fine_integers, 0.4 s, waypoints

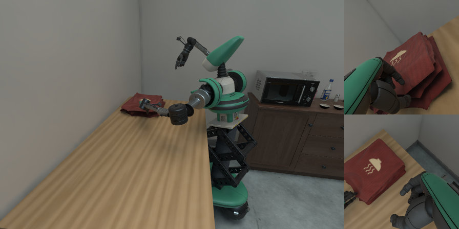R 462 36 1166, -22 64 -73, 76 -36 -54, 27, tips 15 18 124, 15 76 125, 6 43 74, -10 40 66, -21 39 59. L 494 333 855, 33 -32 -89, -67 58 -46, 12, tips 15 -28 125, 15 -66 126, 6 -43 74, -10 -40 66, -21 -39 60. Base. Camera -498 1199 1434, 59 -69 -42, -75 -66 4
46160,3610,116627,-21175,-11323,-1511,2716,1477,1772,12413,1517,7648,12541,640,4329,7395,-1015,4016,6563,-2125,3865,5943,49395,33252,85518,-11923,26375,-6533,1199,1485,-2771,12453,1525,-6604,12581,636,-4335,7404,-968,-4029,6619,-2127,-3881,5989,0,0,0

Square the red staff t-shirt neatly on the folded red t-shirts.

46169,3572,116629,-21172,-11321,-1519,2712,1486,1756,12414,1520,7654,12539,632,4329,7385,-970,4008,6525,-2094,3866,5939,49611,33075,85700,-12366,27270,-4538,0,1589,-4104,12141,1731,-5143,12170,636,-4335,7104,-967,-4031,6219,-2029,-3881,5679,8,2,-3
